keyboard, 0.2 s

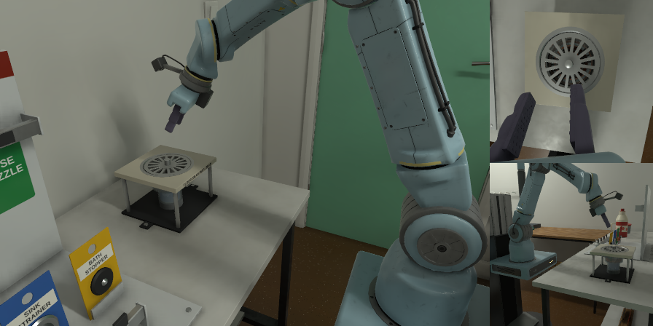R -148 281 772, -46 89 8, 19 1 98, 40. Camera 508, 0 45 89, 100 0 0

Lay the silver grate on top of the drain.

> d3 r8 s1
